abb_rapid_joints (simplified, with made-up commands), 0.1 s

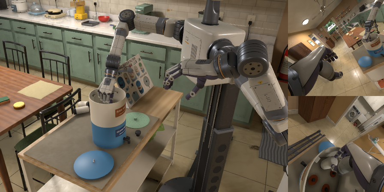R joints 96 44 -124 108 75 -24 14, 512 -116 1084, 0 0 -100, 55 84 0, 14, tips 14 27 124, 15 67 125, 7 44 74, -10 40 66, -21 39 59. L joints -2 69 52 108 115 -89 -24, 393 429 1431, 30 -28 -91, -66 63 -41, 50, tips 15 -14 125, 21 -79 125, 4 -79 125, -13 -80 121, -27 -82 110. Torso joints 919. Base. Camera 707 1023 1776, -28 -83 -49, -95 31 3
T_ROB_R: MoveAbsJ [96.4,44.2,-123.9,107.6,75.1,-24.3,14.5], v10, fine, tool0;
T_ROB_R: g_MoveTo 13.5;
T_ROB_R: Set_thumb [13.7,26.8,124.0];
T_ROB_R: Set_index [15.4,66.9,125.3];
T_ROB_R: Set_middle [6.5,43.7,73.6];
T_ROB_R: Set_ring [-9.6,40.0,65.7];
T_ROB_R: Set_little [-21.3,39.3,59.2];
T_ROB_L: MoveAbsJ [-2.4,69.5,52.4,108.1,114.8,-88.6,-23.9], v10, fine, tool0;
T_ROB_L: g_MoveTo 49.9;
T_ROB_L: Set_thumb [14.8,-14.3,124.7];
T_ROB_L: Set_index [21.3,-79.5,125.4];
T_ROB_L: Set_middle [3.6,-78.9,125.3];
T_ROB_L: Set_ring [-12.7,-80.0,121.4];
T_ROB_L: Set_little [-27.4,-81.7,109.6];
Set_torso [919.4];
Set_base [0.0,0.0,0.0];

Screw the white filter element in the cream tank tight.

T_ROB_R: MoveAbsJ [89.4,46.3,-116.2,112.2,51.0,-35.5,45.8], v400, fine, tool0;
T_ROB_R: g_MoveTo 0.0;
T_ROB_R: Set_thumb [15.4,34.4,122.3];
T_ROB_R: Set_index [16.1,58.9,123.5];
T_ROB_R: Set_middle [6.5,43.6,71.1];
T_ROB_R: Set_ring [-9.6,40.0,63.1];
T_ROB_R: Set_little [-21.3,39.3,56.2];
T_ROB_L: MoveAbsJ [-2.4,69.6,52.3,108.2,114.8,-88.3,-23.9], v20, fine, tool0;
T_ROB_L: g_MoveTo 49.8;
T_ROB_L: Set_thumb [14.7,-14.4,124.7];
T_ROB_L: Set_index [21.3,-79.4,125.4];
T_ROB_L: Set_middle [3.7,-78.6,125.3];
T_ROB_L: Set_ring [-12.6,-80.0,121.6];
T_ROB_L: Set_little [-27.5,-81.8,109.5];
Set_torso [921.4];
Set_base [-0.1,-0.1,0.0];
